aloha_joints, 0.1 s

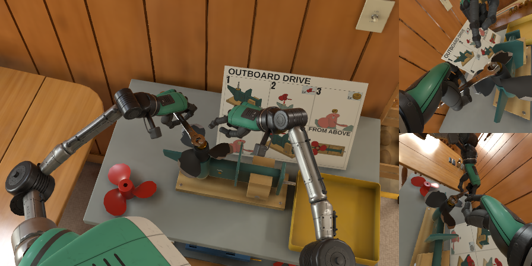R joints 94 25 -68 69 108 -71 -40, 586 5 271, 2 17 -99, 14 98 17, 0, tips 33 78 95, 29 110 121, 6 40 64, -10 38 59, -22 37 55. L joints 63 48 -39 101 68 -66 4, 598 165 221, 16 -14 -98, -81 55 -21, 5, tips 17 -32 107, 18 -59 109, 6 -45 63, -10 -43 56, -22 -42 51. Torso joints 226. Base. Camera -72 -208 1417, 47 22 -86, 42 -91 -1
[1.099, 0.838, -0.686, 1.764, 1.182, -1.154, 0.073, 0.05, 0.017, -0.032, 0.107, 0.018, -0.059, 0.109, 0.006, -0.045, 0.063, -0.010, -0.043, 0.056, -0.022, -0.042, 0.051, 1.641, 0.435, -1.181, 1.210, 1.892, -1.242, -0.702, 0.00, 0.033, 0.078, 0.095, 0.029, 0.110, 0.121, 0.006, 0.040, 0.064, -0.010, 0.038, 0.059, -0.022, 0.037, 0.055, 0.226, 0.000, 0.000, 0.000]

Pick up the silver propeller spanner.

[1.105, 0.827, -0.690, 1.754, 1.190, -1.156, 0.055, 0.00, 0.017, -0.038, 0.104, 0.020, -0.050, 0.104, 0.006, -0.044, 0.063, -0.010, -0.043, 0.056, -0.022, -0.042, 0.051, 1.641, 0.435, -1.181, 1.208, 1.893, -1.243, -0.703, 0.00, 0.032, 0.078, 0.095, 0.029, 0.110, 0.121, 0.006, 0.041, 0.063, -0.010, 0.038, 0.059, -0.021, 0.037, 0.055, 0.226, 0.000, 0.000, 0.000]
